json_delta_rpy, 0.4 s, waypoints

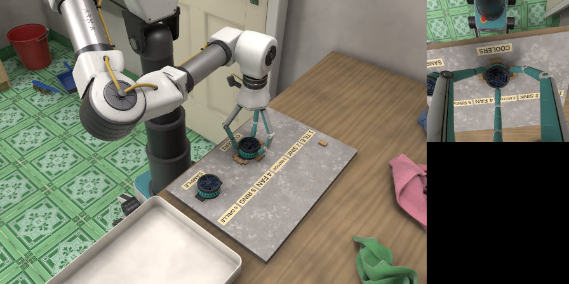R 343 55 50, 0 0 -100, 49 87 0, 66, tips 0 -39 200, 34 19 199, -34 20 200. Base. Camera 853 -524 782, -55 48 -69, 66 75 -1

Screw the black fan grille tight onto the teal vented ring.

{"arm": {"position": {"x": 0.0, "y": -0.5, "z": 0.0}, "rotation": {"roll": 0.0, "pitch": 0.0, "yaw": 60.5}, "grip": 0.38, "thumb": {"thumb_x": 0.0, "thumb_y": 0.4, "thumb_z": 0.0}, "index": {"index_x": 0.2, "index_y": 0.0, "index_z": 0.0}, "middle": {"middle_x": -0.8, "middle_y": 0.1, "middle_z": 0.0}}}
